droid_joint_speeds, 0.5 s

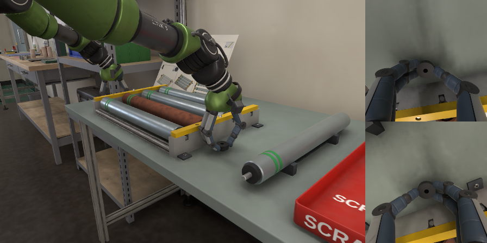R joints -10 -4 76 -30 -40 -131, 468 -186 841, 0 0 -100, -94 35 0, 23, tips 0 -21 143, 12 20 146, -12 18 145. L joints 32 5 66 41 -51 107, 470 397 840, 0 -1 -100, 94 -35 0, 24, tips 0 22 144, 12 -19 146, -12 -20 146. Torso joints 841. Base. Camera 16 -572 1111, 61 72 -34, 76 -65 -3

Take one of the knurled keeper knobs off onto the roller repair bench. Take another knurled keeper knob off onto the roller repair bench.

[0.00, 0.00, 0.00, 0.01, 0.01, -0.02, 0.94, 0.000, -0.014, 0.008, 0.000, 0.011, 0.006, 0.000, 0.010, 0.005, 0.00, -0.01, 0.01, 0.00, 0.01, 0.01, 0.93, 0.000, 0.007, 0.003, 0.000, -0.007, 0.003, 0.000, -0.006, 0.002, 0.000, 0.000, 0.000, 0.000]
